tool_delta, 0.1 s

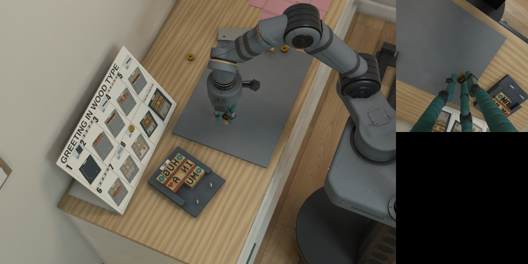R -11 1547 872, 0 100 -1, 74 0 -67, 27. Base. Camera 1644, -6 88 47, 100 6 0

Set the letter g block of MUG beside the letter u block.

R467508497500500546494 B500500500
